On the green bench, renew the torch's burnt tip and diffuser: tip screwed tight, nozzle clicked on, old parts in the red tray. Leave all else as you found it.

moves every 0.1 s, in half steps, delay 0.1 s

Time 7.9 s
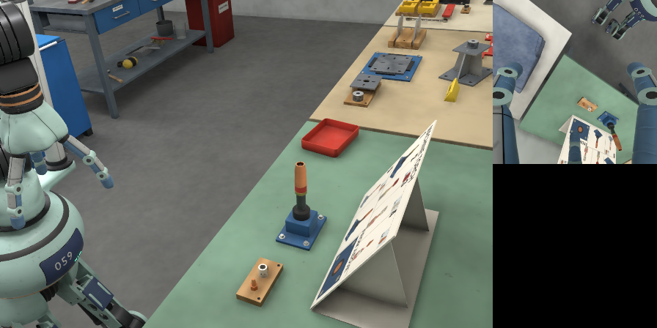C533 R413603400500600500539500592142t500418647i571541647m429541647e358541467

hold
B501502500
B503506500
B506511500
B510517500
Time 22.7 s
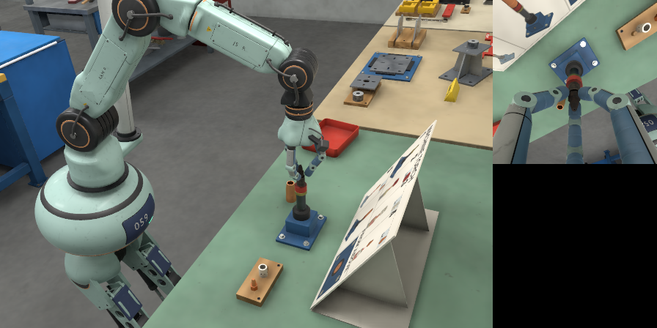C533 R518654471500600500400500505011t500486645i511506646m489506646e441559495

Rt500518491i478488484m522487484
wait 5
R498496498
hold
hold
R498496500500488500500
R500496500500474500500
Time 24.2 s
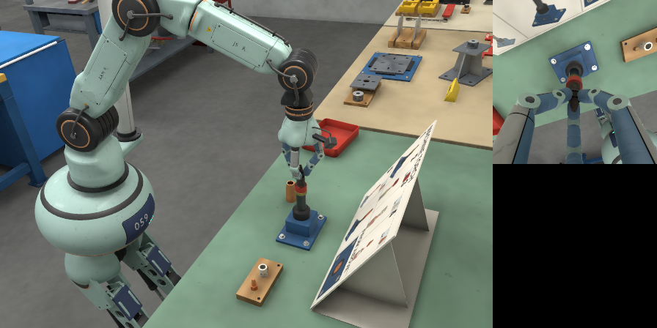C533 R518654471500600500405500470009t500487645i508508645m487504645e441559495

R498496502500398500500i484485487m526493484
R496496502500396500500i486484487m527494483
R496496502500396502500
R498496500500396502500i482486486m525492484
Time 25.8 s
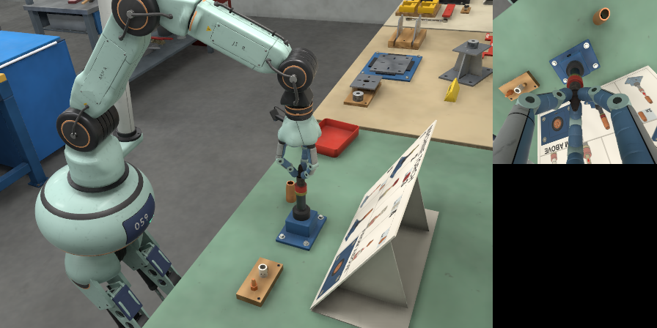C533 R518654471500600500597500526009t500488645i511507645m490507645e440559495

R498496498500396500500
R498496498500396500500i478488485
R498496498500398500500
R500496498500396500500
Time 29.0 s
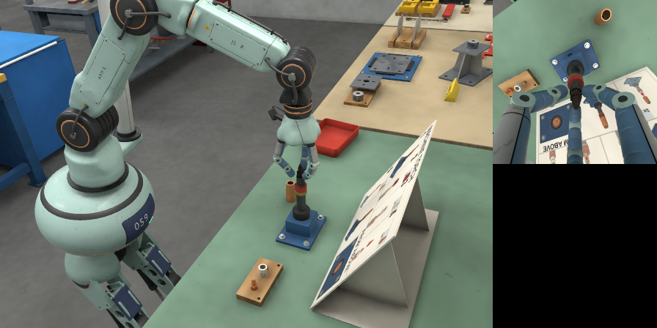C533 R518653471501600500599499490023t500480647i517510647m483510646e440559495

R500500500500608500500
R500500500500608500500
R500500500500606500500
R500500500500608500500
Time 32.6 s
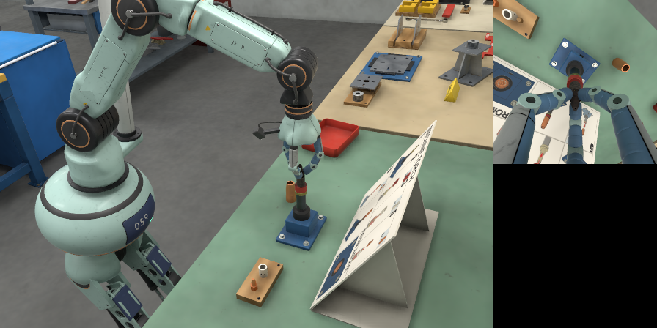C533 R518653471500600501521499598010t500488646i511507646m489507645e440559495

R498496498500390500500
R498496498500390500500
R498498498500390500500
R498498498500398500500
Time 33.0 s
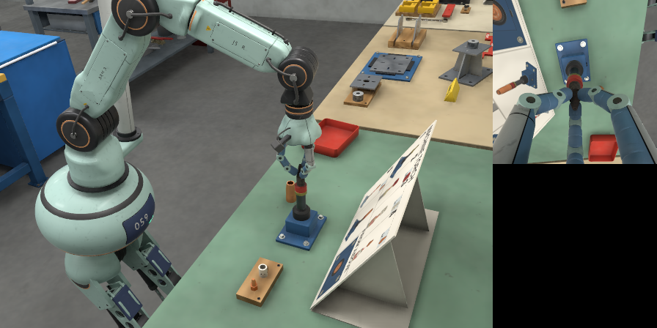C533 R518653471500600501442499581010t500487646i510507645m489507645e441559495

R498498500500436500500
R498498500500478500500
hold
hold
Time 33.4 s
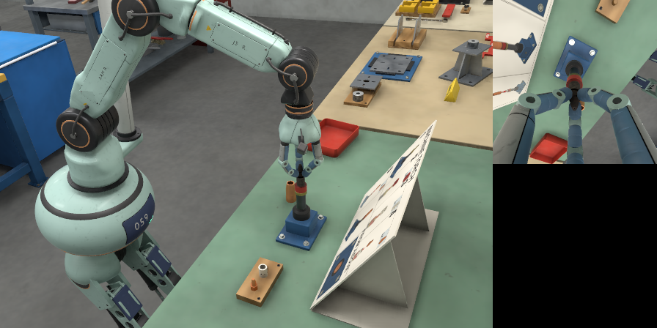C533 R518653471500600501415499553010t500487646i510507645m489507645e441559495

R500498498500510500500t500507496i492494495m508495495
R500498498500520500500t500501500i499500500m501500500
R498498498500530500500t500498500i502501500m498501500
R498500498500540500500t500496500i503502500m496501500
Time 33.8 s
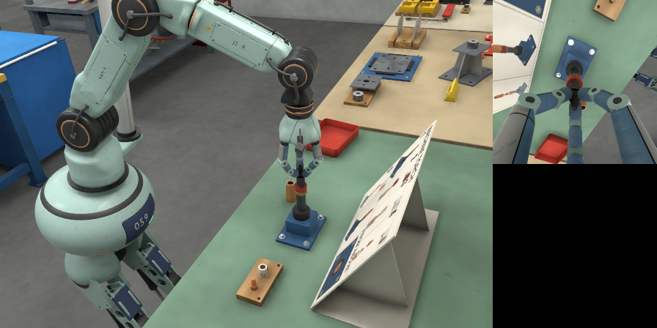C533 R518653471500600501421499561012t500486646i511507646m488508646e441559495

R500500500498566500500
R500500500498594500500m498500500
R500500500500604500500i501501500
R500500500500606500500
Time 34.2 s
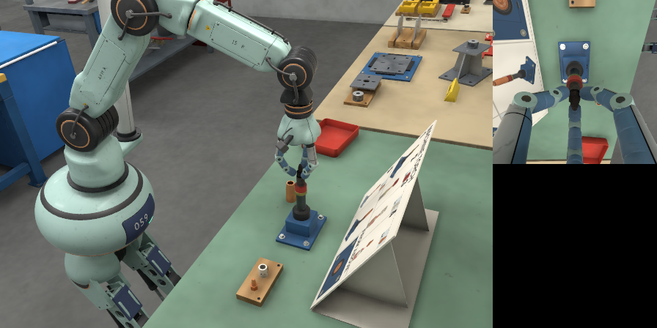C533 R518653471500600500466500594018t500483646i514509646m484509646e440559495

R500500500500608500500
R500500500500606500500t500499500i502500500
R500500500500606500500t500498500i502501500m499501500
R500500500500606500500i503501501m499501501
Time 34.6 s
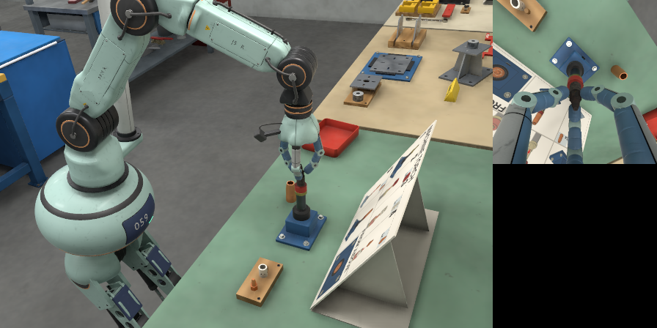C533 R518653471500600500544500590020t500482646i515509646m484509646e440559495

R500500500500608500500
R502500500500608500500
R502500500500608500500
R500500500500606500500
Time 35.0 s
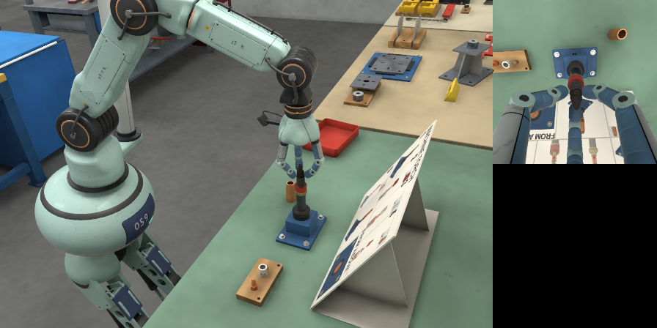C533 R518653471500600500596500529023t500481646i517510647m483510647e440559495

R498500500500608500500
R500500500500606500500
R500500500500606500500
R500500500500606500500
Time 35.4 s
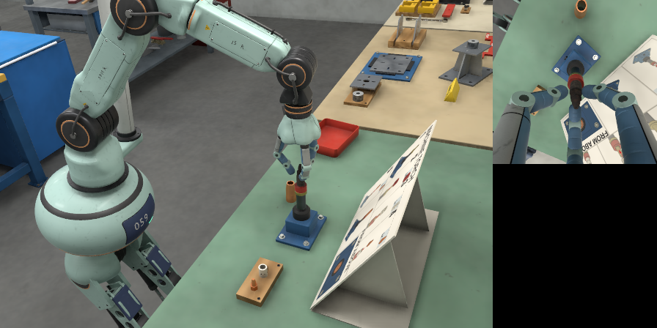C533 R518653471500600500587500451023t500481646i517510647m483510647e440559495

R500500500500606500500
R500500500498608500500
R500500500498608500500
R500500500500608500500
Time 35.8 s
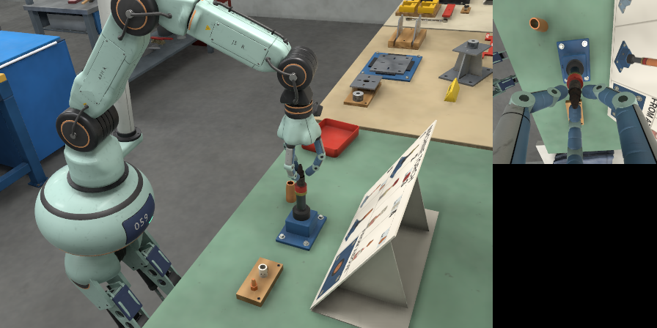C533 R518653471500600499525499403023t500481646i517510647m483510647e440559495

R500500500500606500500
R500500500500606500500
R500500500500606498500
R500500500498608500500
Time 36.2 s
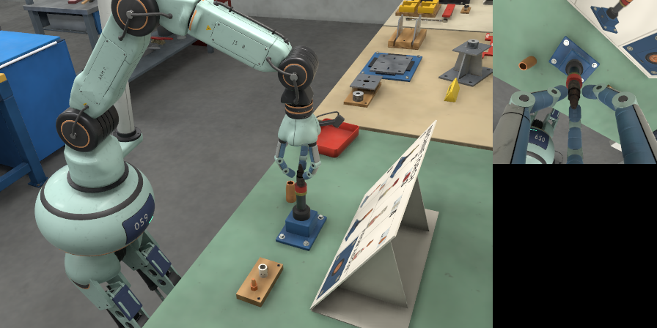C533 R518653471500600500447500415023t500481646i517510647m483510647e440559495

R500500500498606500500
R500500500500598500500t500504501i496497500m504497500
R500500500500552500500
R500500500500498500500t500504500i496497500m505497500
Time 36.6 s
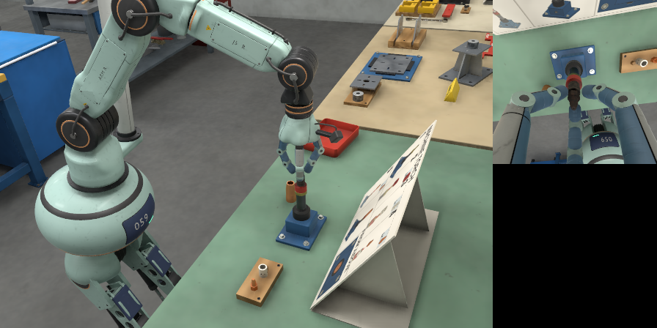C533 R518653471500600500404500473019t500483647i515509647m485509647e441559495

R500500502500444500500t500501499i499499499m501499499
R500500500500408500500t500506498i494497497m507497497
R500500500500392500500t500511495i488493493m513493493
R500498500500390500500t500515492i482490489m519490488
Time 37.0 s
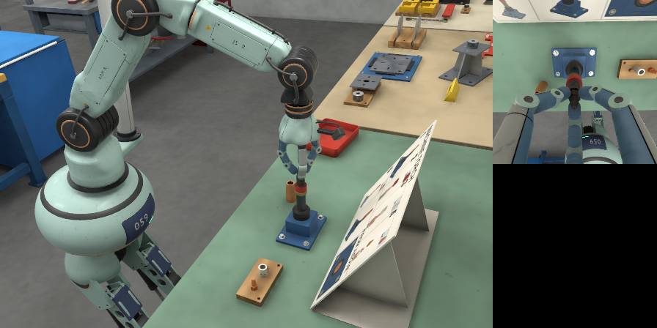C533 R518653471500600500427500431012t500485646i512507646m488506646e441559495

R498498500500390500500t500515492i483490489
R498498498500390500500
R500498498502392500500t500514493
R500498500502388500500m516490489
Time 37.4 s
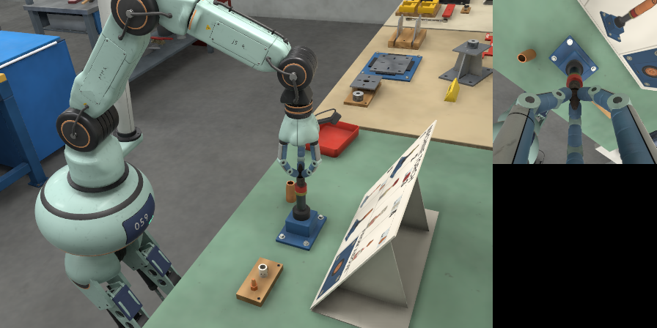C533 R518653471500600499501499400010t500487646i511506645m490506645e440559495

R498498500500388500500
R498498500500392500500
R498498500500392500500
R498498498500390500500
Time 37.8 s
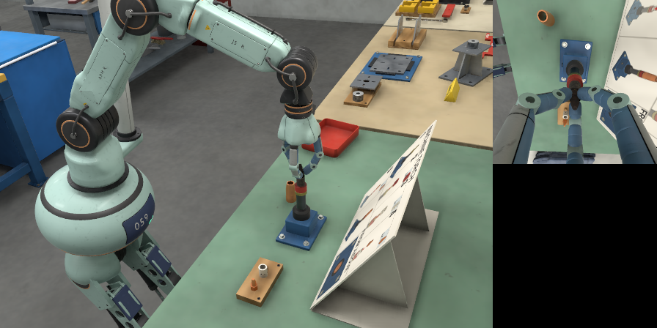C533 R518653471501600500575500434010t500487646i511506645m490507645e440558495

R498498500500388500500
R498498500500390500500
R498498498500390500500
R498498498500392502500
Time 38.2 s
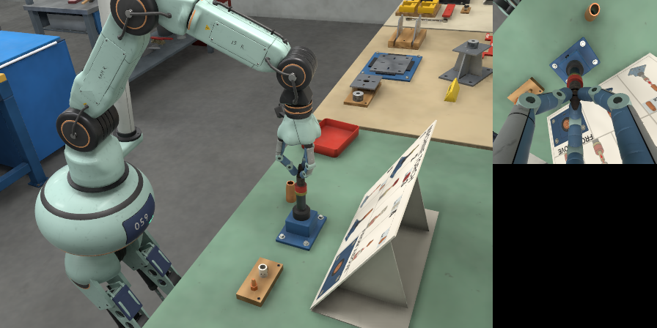C533 R518653471501600500599499512010t500487646i511506645m490507645e440558495

R498498500500392502500i482490489m515488489
R498498500500390500500
R498498498500390500500
R498498498500390500500
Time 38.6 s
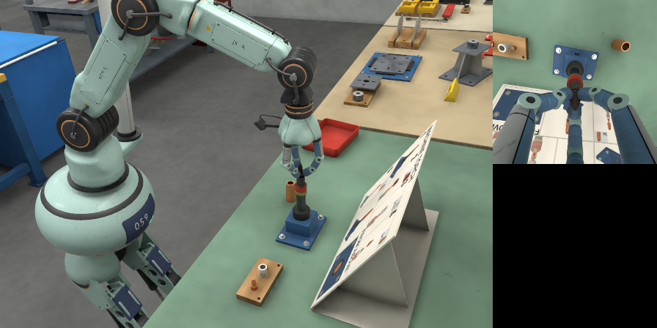C533 R518653471500600500559499581010t500488646i511507645m489507646e440559495

R498498498500390500500
R498498498500390500500
R498498500500390500500
R500498500500390500500
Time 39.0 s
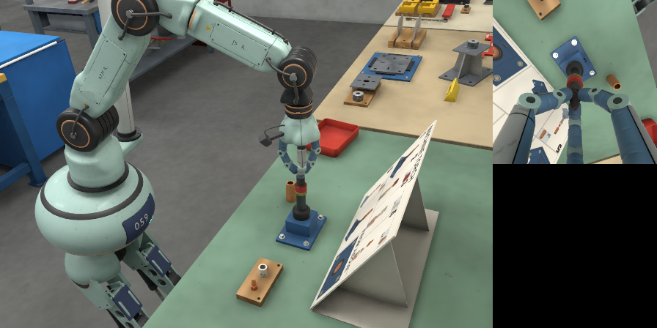C533 R518653471500600500480500598010t500487646i510507645m488506646e440559495

R500498498500390500500
R500498498500398500500i484490490m518490489
R498498498500436500500
R498498500500478500500
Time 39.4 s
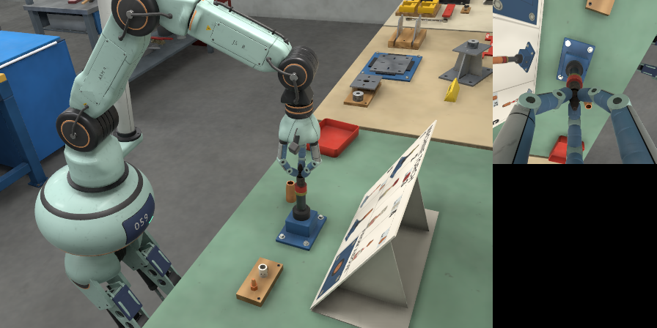C533 R518653471500600500418500557010t500487646i510507645m488506646e441559495

hold
hold
R500498498500510500500t500507496i492495495m509494495
R500498498500520500500t500501500i499500500m501500500
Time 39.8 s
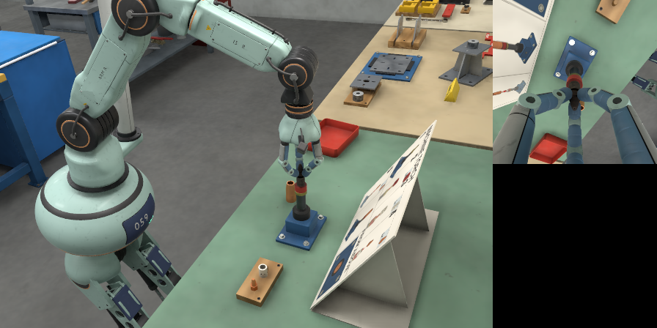C533 R518653471500600500416500554010t500487646i510507645m488506646e441559495

R498498498500528500500t500498500i502501500m498501500
R498500498500540500500t500496500i503502500m496502500
R500500500500568500500
R500500502500592500500t500497500
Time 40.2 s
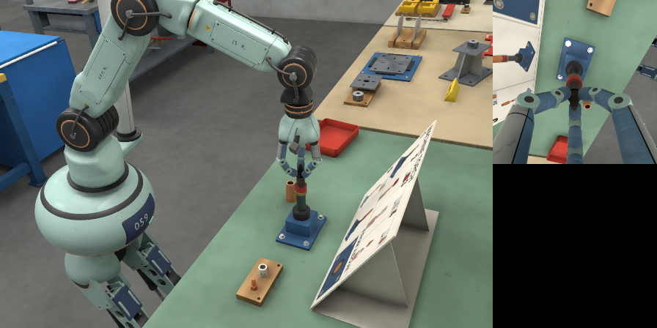C533 R518653471500600500434500575016t500484646i513508646m485509646e440559495

R500500502500602500500i502501500
R500500500500608500500t500498500i502501500m499501500
R500500500500608500500i503501500
R500500500500606500500i502501501m499501500
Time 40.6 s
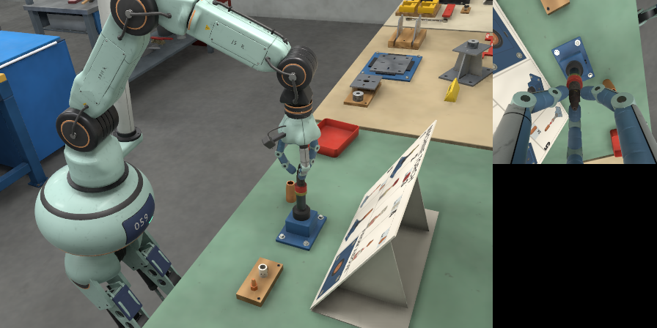C533 R518653471500600501506499600021t500481646i515509646m484509646e440559495

R500500500500606500500
R500500500500606500500
R500500500500606500500
R502500500500608500500
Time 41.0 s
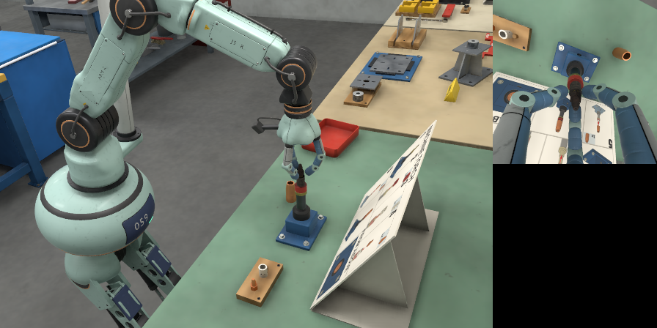C533 R518653471501600500576499565023t500481646i517510647m483510646e440558495

R502500500500608500500
R500502500500606500500
R500500500500606500500
R500500500500608500500
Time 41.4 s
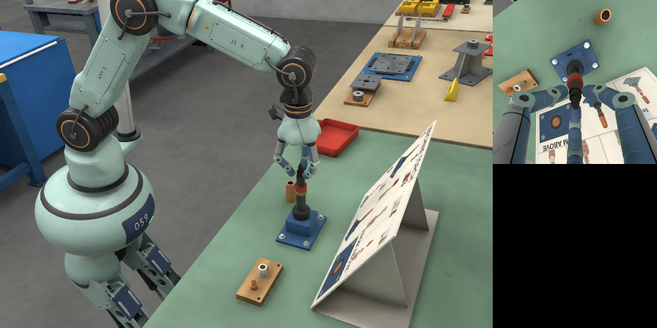C533 R518653471501600500599499490023t500481646i517510647m483510646e440558495

R500500500500608500500
R500500500500606500500
R500500500500606500500
R500500500500606500500
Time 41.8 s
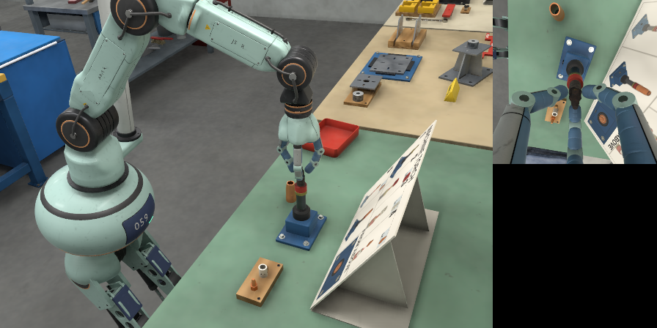C533 R518653471500600500561500421023t500481646i517510647m483510646e440559495

R500500500500608500500
R500500500500606500500
R500500500500606500500
R498500500498608500500
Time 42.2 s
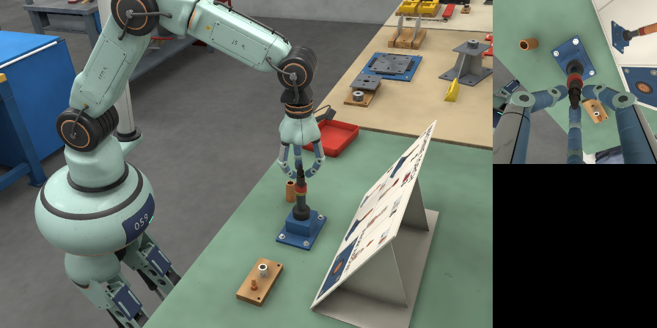C533 R518653471500600500484500401023t500481646i517510647m483510646e440559495

R498500500498606500500
R500500500500608500500
R500500500500606500500
R500500500500596500500t500504500i496497500m504498500
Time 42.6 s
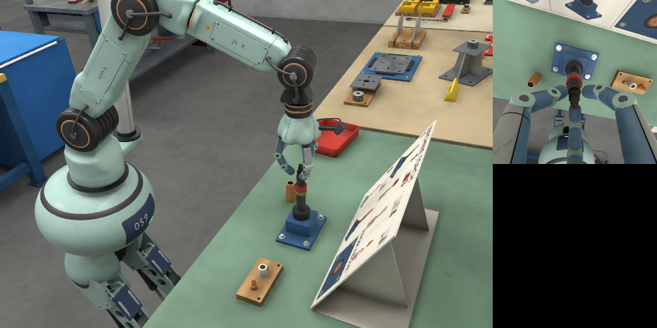C533 R518653471499600500418500443023t500481646i517510647m483510646e441559495

hold
R500500500500498500500t500504500i496497500m504498500
R500500500500446500500t500504500i496498500m504497500
R500500500500408500500t500501500i498499499m501499499
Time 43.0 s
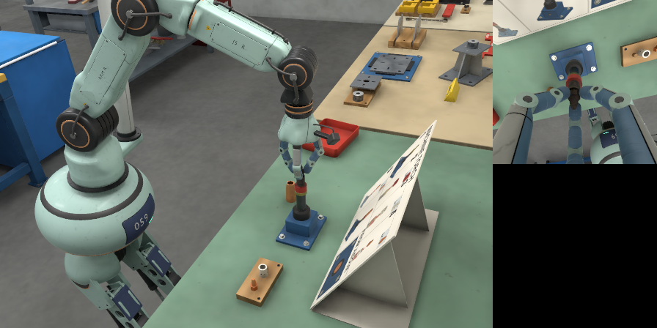C533 R518653471500600500407500464015t500484646i513507647m487508646e441559495

R500500500500392500500t500505497i492496495m507496496
R500500500500390500500t500511494i486491491m514492491
R500498500500388500500t500514492i483489488m518490489
R498498500500388500500i484490489m516491490
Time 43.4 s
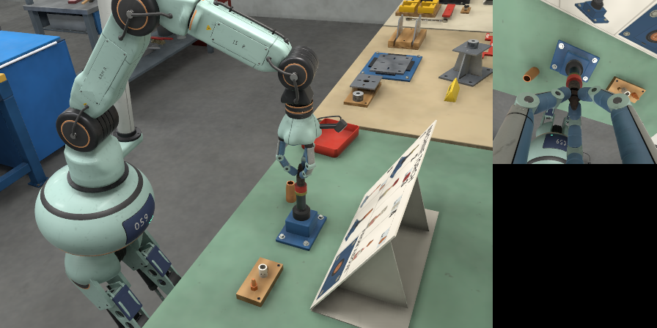C533 R518653471500600500461499408010t500486646i511506645m489506645e441559495

R498498500500392500500
R498498500502390500500
R498498500502392500500
R498496500500392500500i483491489
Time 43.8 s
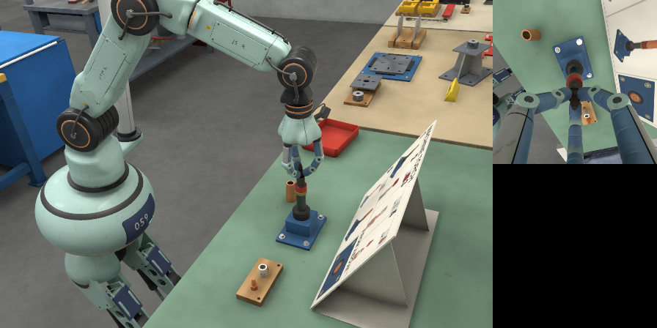C533 R518653471500600500542500409010t500486645i511506645m490507645e440559495

R498496500500390500500
R498498500500390500500
R498498500500390500500
R498496500500390502500
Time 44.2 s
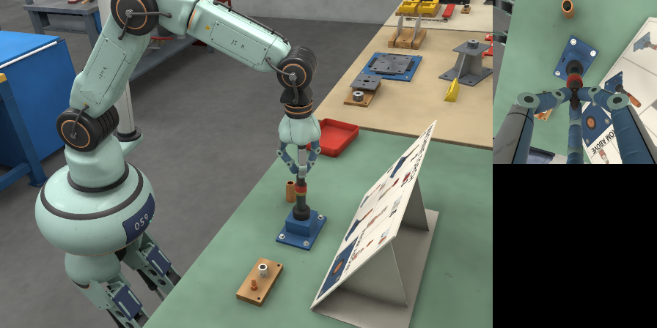C533 R518653471501600500595499470010t500487645i511506645m490507645e440558495

R498496498500390502500
R498498498500392500500
R498496498500392500500t500512494i483490489m514489490
R498496498500390500500
